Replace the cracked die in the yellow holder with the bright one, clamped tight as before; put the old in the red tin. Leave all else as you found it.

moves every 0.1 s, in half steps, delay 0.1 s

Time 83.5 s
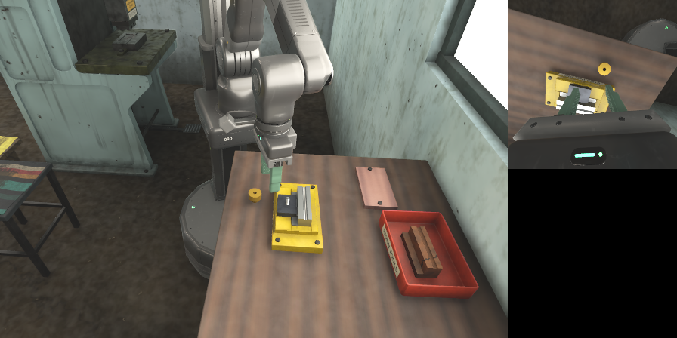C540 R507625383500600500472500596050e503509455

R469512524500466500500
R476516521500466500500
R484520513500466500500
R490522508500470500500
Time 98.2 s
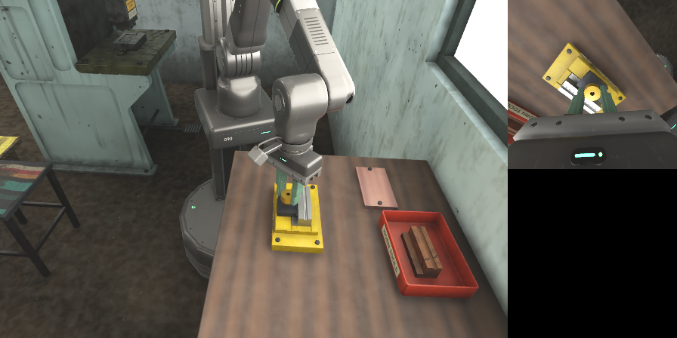C540 R518631375500600500439500579029e509514448

R499498503500610500500
R499498503502610499500
R499498503502610499500
R499498503500610500500
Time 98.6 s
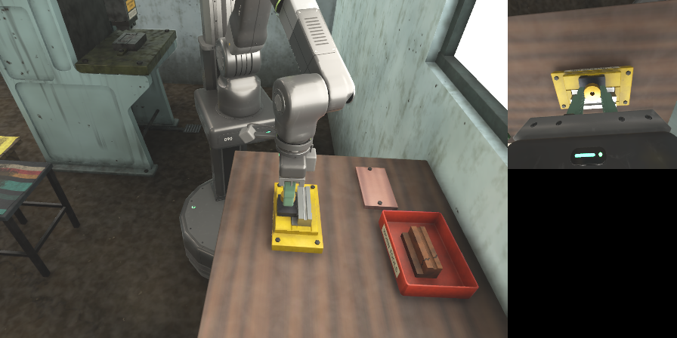C540 R518631375500600500528500596029e509514448

R499498503502610499500
R499498503502610499500
R499498503502610499500
R499498503502610499500
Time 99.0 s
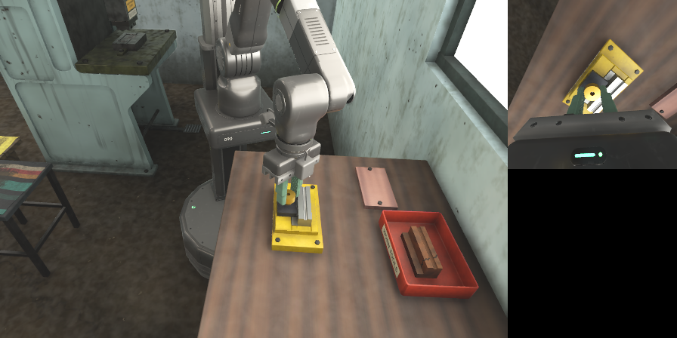C540 R518631375500600500585500553029e509514448

R499498503502610499500
R499498503502610499500
R499498503500610500500
R499498503499610498500
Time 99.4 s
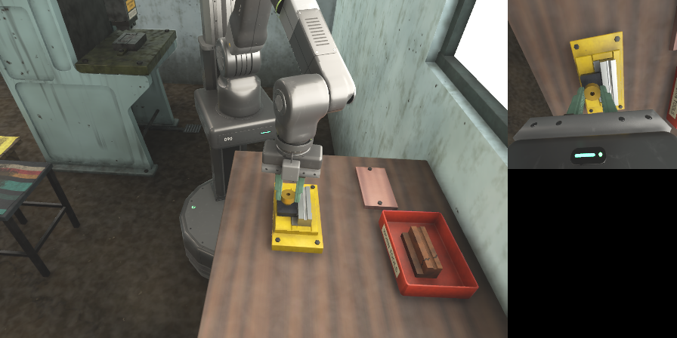C540 R518631375500600500593500463029e509514447

R499498503499610498500
R499498503500610500500
R499498503499610498500
R499498503499610498500
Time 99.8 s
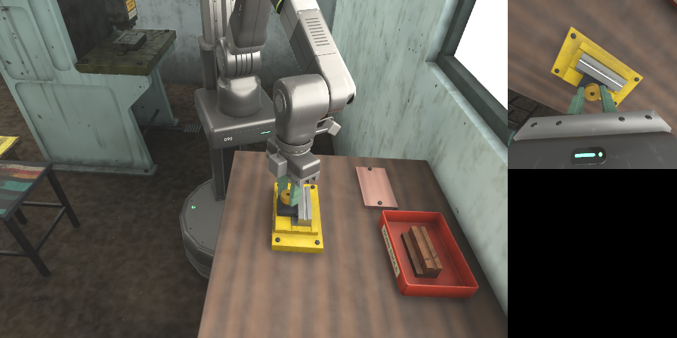C540 R518631375500600500545500411029e509514447

R499498503500610500500
R499498503500610500500
R499498503500606500500
R499498503500592500500
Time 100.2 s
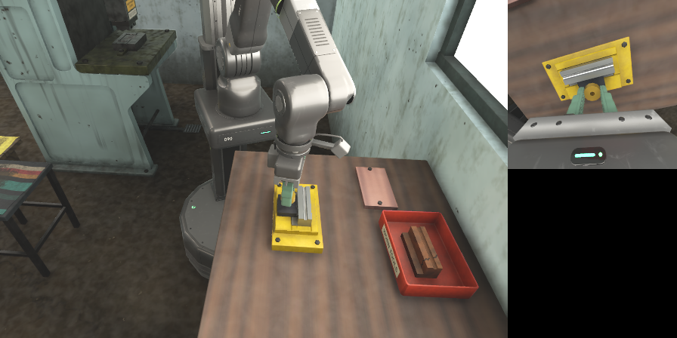C540 R518631375500600500455500411029e509514447

R499498503500570500500
R499498503500540500500
hold
hold
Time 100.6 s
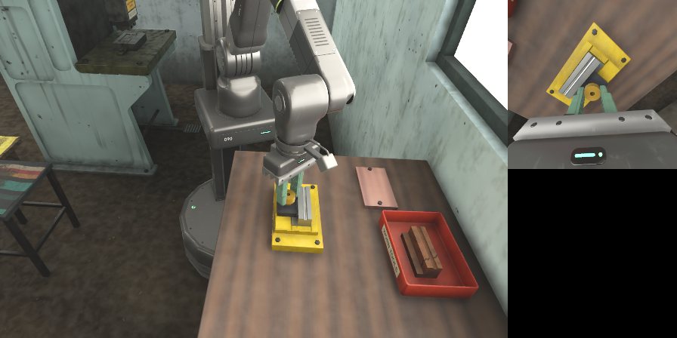C540 R518631375500600500422500437029e509514447

hold
R499498503500500500511
hold
hold
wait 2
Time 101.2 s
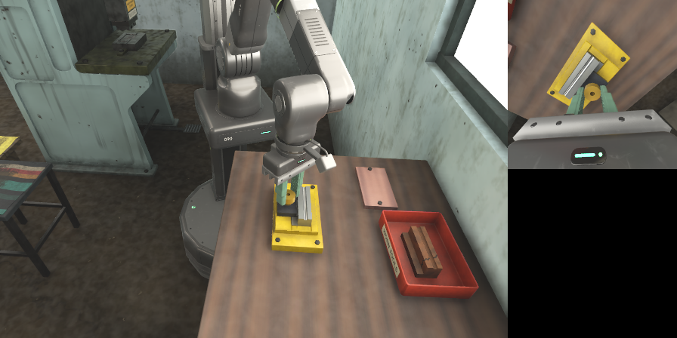C540 R518631375500600500421500438040e509514447

hold
R500500500500484500500
R500498500500458500500
R501498502500430500500
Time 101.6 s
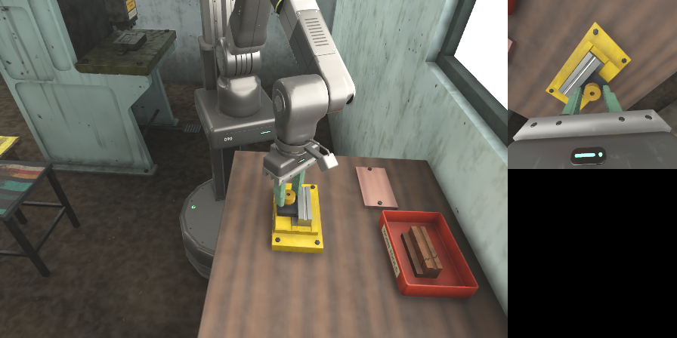C540 R518631375500600501427500431040e509514447

R501498502499408498500
R499498503499396498500
R498498501498390501500
R498500501498390501500
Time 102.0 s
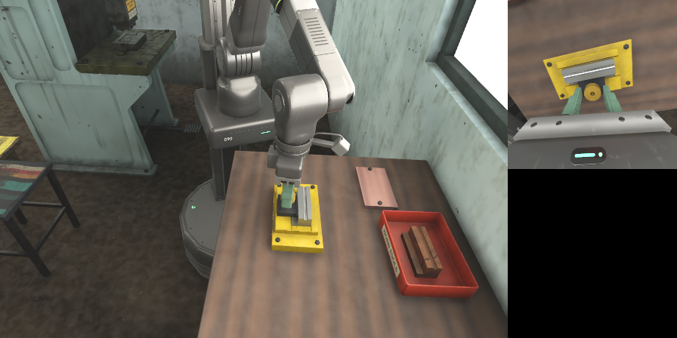C540 R518631375500600500500500400040e509514447

R501500502500390500500
R499498503500390500500
R501498502500390500500
R499498503500390500500
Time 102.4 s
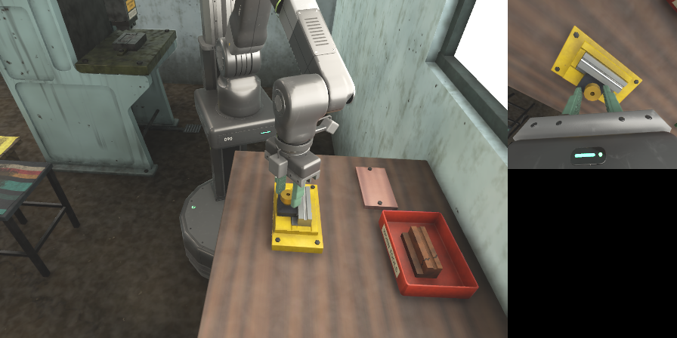C540 R518631375500600500567500425040e509514447

R499500503500390500500
R498498501500390500500
R500498500500390500500
R501498502500390500500
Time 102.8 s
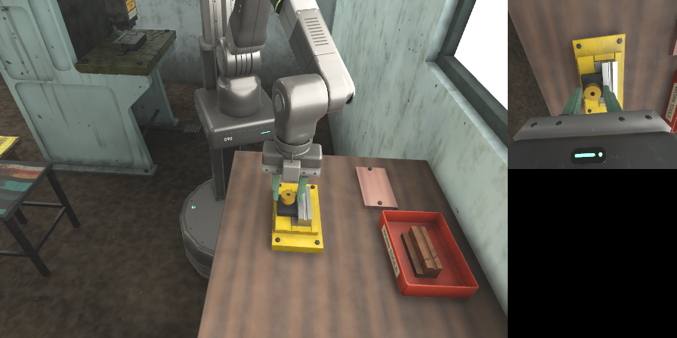C540 R518631375500600500600500499040e509514447

R499500503500390500500
R499498503500390500500
R499498503500390500500
R501498502500390500500
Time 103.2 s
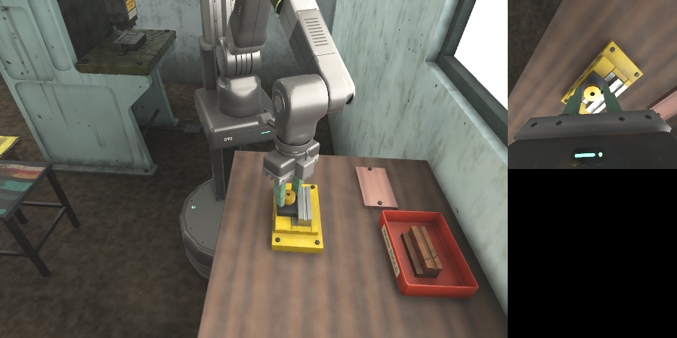C540 R518631375500600501560499580040e509514447

R501500502500390500500
R500500500498390501500
R498498501497392499500
R499498503500392500500
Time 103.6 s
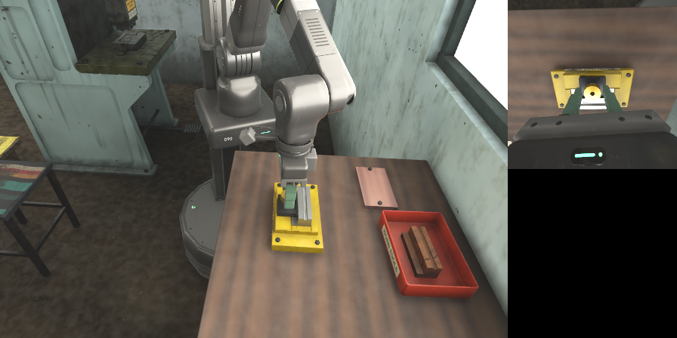C540 R518631375500600500481500598040e509514447

R499498503500390500500
R501498502500390500500
R498498501500390500500
R498498501500400500500
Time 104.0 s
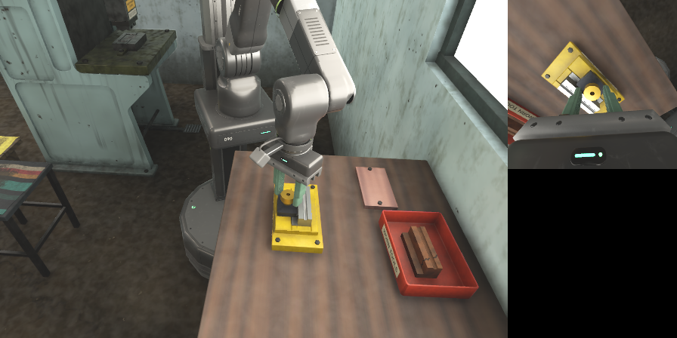C540 R518631375500600500421500561040e509514447

R499500503500418500500
R501500502499444498500
R501498502499474498500
hold
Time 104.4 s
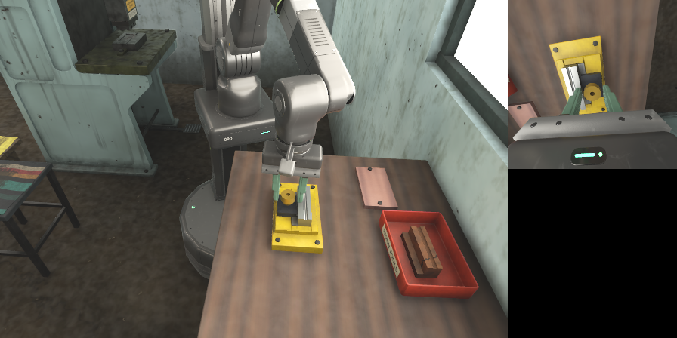C540 R518631375500600500401500512040e509514447

hold
R499500503500502500460
hold
hold
R500498500
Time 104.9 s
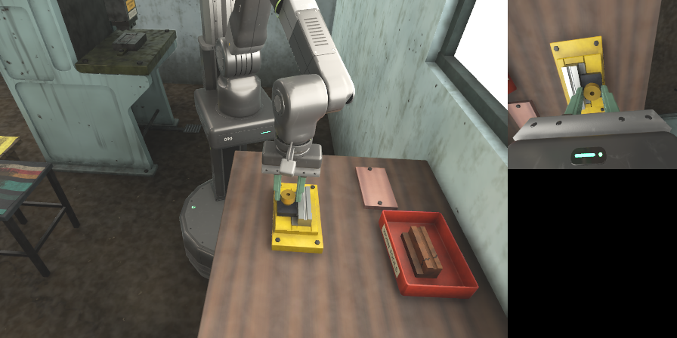C540 R518631375501600500401500512029e509514447

hold
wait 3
R498498501500528500500
R498498501500558500500
R498498501500584500500
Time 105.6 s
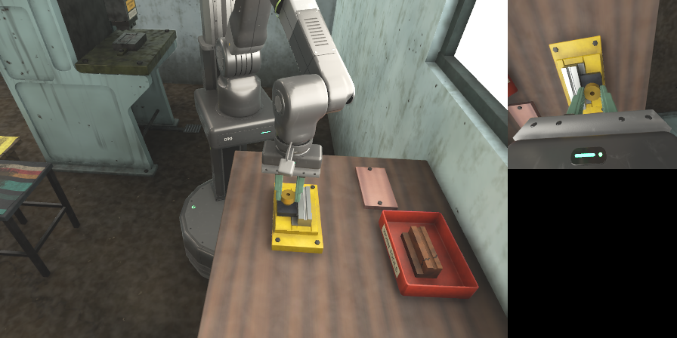C540 R518631375501600500402500520029e509514447

R498498501500602500500
R498498501500608500500
R498498501501610502500
R498498501500612500500
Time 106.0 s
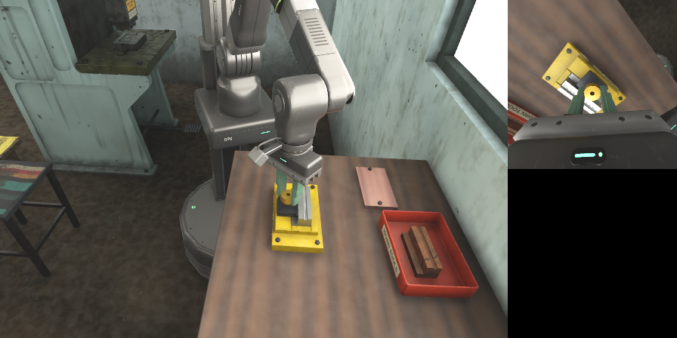C540 R518631375500600500447500585029e509514447

R498498501500612500500
R498498501500610500500
R499498503500610500500
R499498503502610499500
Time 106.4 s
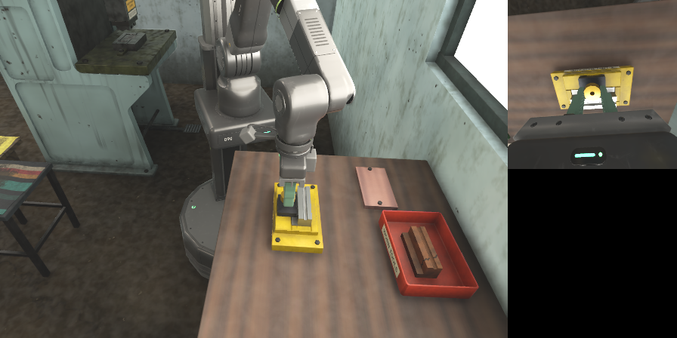C540 R518631375500600500518500598029e509514447

R499498503502610499500
R499498503502610499500
R499498503502610499500
R499498503502610499500
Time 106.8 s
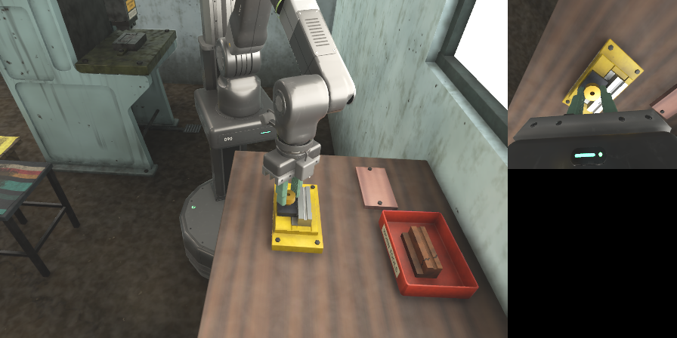C540 R518631375500600500585500553029e509514447

R499498503502610499500
R499498503500610500500
R499498503500610500500
R499498503499610498500
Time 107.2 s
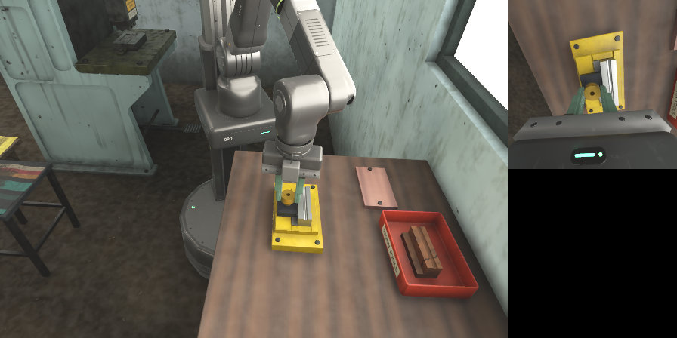C540 R518631375500600500593500463029e509514447

R499498503499610498500
R499498503499610498500
R501498502499610498500
R501498502499610498500
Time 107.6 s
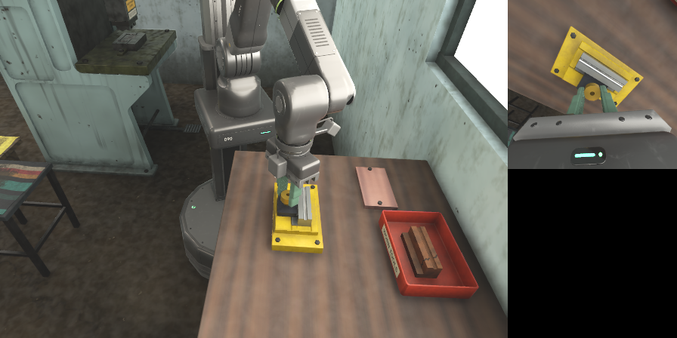C540 R518631375500600500535500406029e509514447

R501498502499610498500
R501498502500610500500
R501498502500606500500
R501498502500592500500
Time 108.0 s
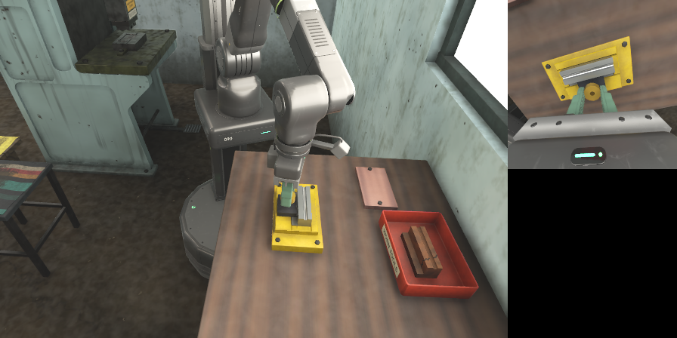C540 R518631375500600501455500411029e509515447

R501498502500570500500
R501498502500540500500
hold
hold
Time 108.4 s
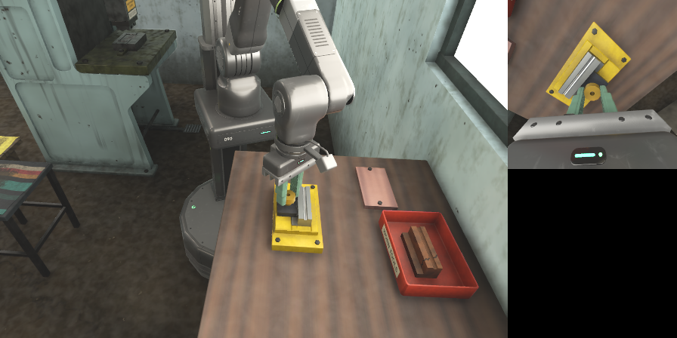C540 R518631375500600501422500438029e509514447

hold
R500498500500500500511
hold
hold
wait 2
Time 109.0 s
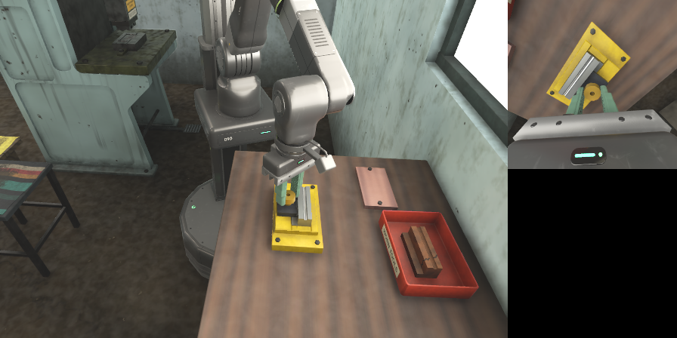C540 R518631375500600500421500438039e509515447

hold
R500498504500484500500
R499498503500458500500
R499498503500430500500
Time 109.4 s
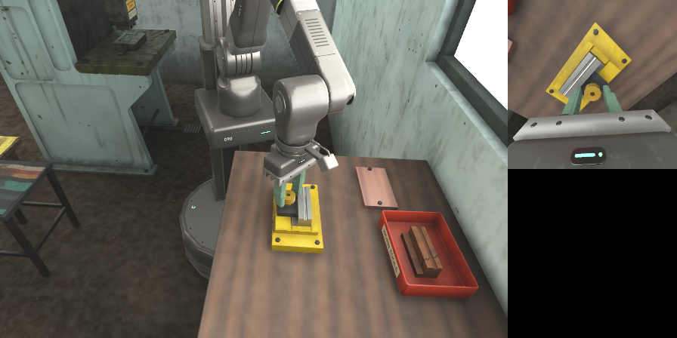C540 R518631375500600501427500431040e509515447

R499500503499408498500
R499500503499394498500
R498498501498390501500
R500498500498390501500
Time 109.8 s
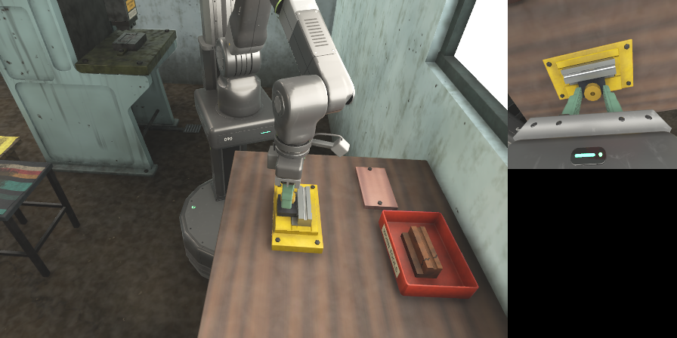C540 R518631375500600500490500401040e509514447

R501498502500390500500
R499498503500390500500
R499498503500390500500
R500500500500390500500
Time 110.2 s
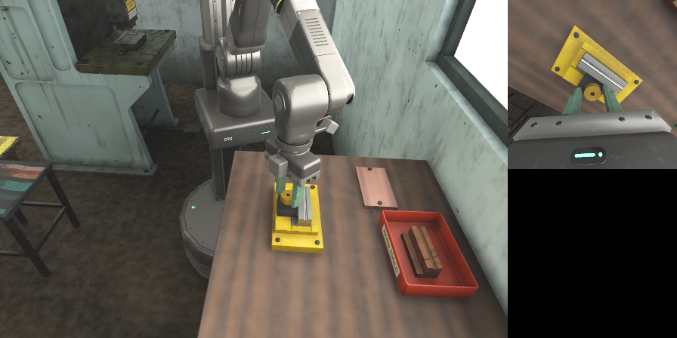C540 R518631375500600500574500433040e509514447

R500500500500390500500
R499498503500390500500
R499498503500392500500
R499498503500392500500
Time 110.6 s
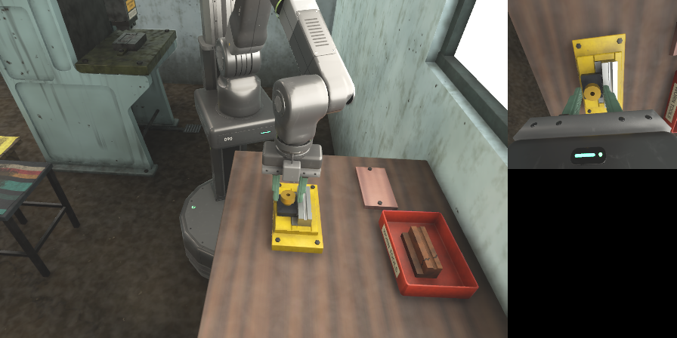C540 R518631375500600500600500509040e509514447

R501498502500390500500
R501498502500390500500
R498500501500390500500
R498500501500390500500
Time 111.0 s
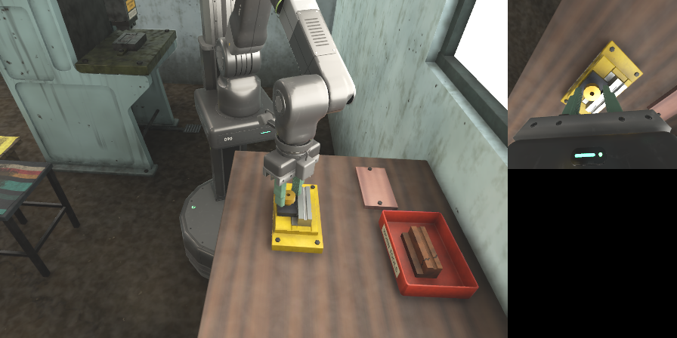C540 R518631375500600500568500573040e509514447

R499498503500390500500
R501498502500390500500
R501498502499390498500
R499498503499390498500
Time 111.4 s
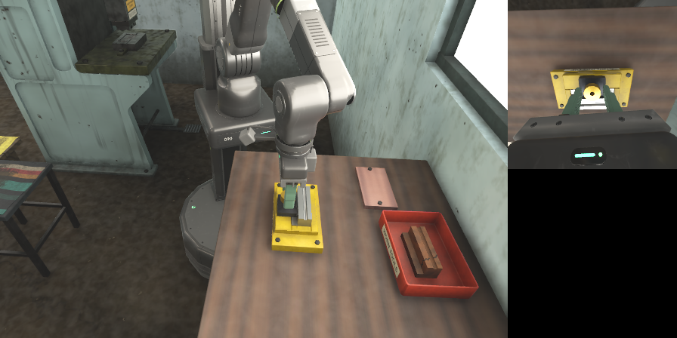C540 R518631375500600501481499598040e509515447

R499498503498390501500
R498498501498390501500
R500500500500390500500
R499500503500400500500
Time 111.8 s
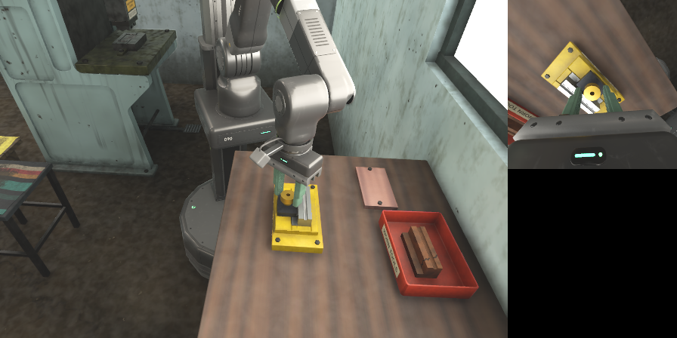C540 R518631375500600500415500552040e509515447

R499498503500418500500
R501498502500446500500
R500498500499476498500
hold
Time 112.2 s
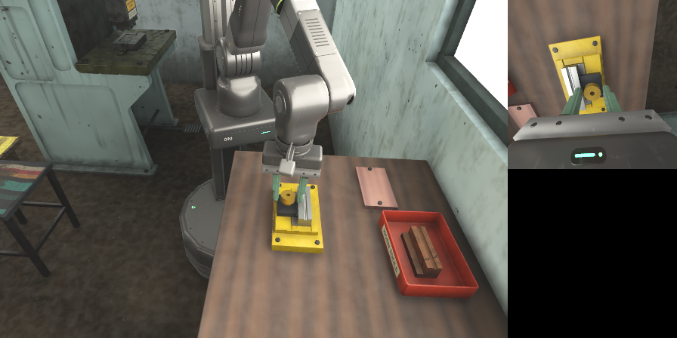C540 R518631375500600500401500512040e509514447

R499498503500500500500
R499500503500500500460
hold
hold
hold
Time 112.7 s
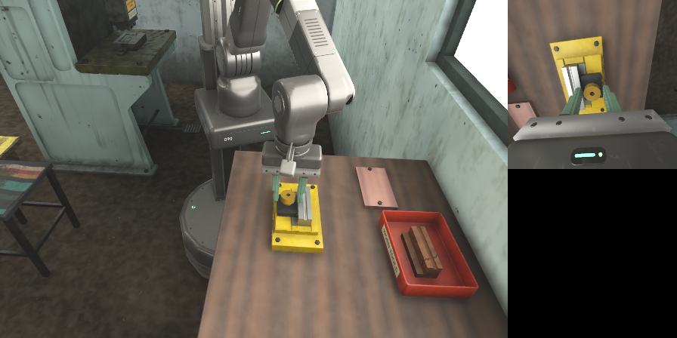C540 R518631375500600500401500511031e509514447

hold
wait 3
R499498503500528500500
R499498503500558500500
R499498503500584500500
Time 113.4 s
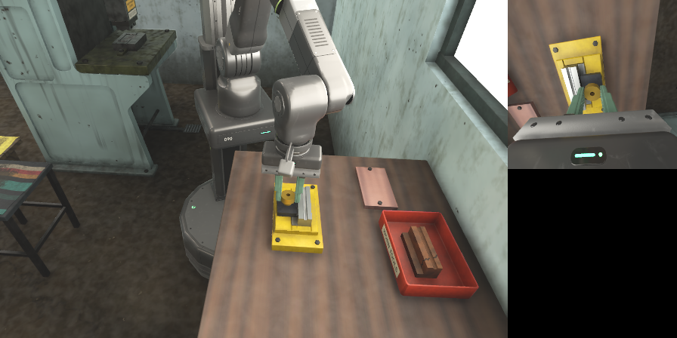C540 R518631375501600500402501520029e509514447

R499498503501600502500
R499498503501608502500
R499498503501610502500
R499498503500610500500
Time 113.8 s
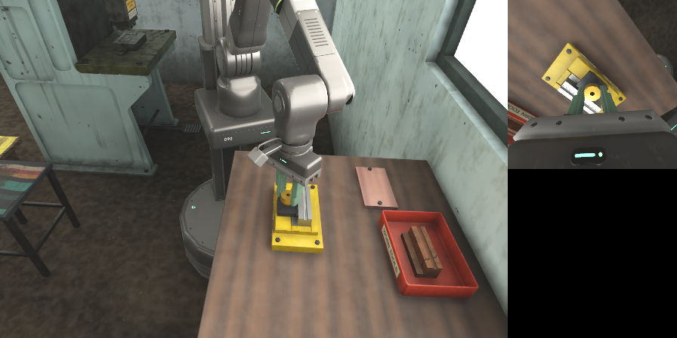C540 R518631375500600500448500585029e509514447

R499498503500610500500
R499498503502610499500
R499498503502610499500
R499498503502610499500
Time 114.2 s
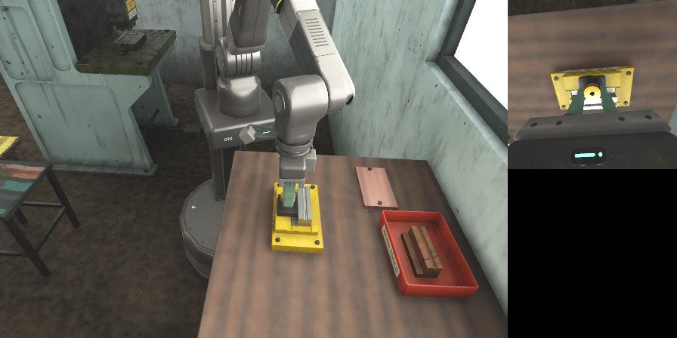C540 R518631375500600500528500596029e509514447

R499498503502610499500
R499498503502610499500
R499498503502610499500
R499498503502610499500
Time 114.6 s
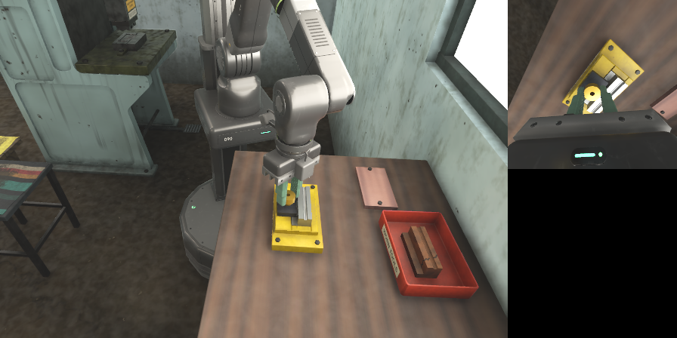C540 R518631375500600500590500544029e509514447

R499498503502610499500
R499498503501610497500
R499498503501610497500
R499498503499610498500
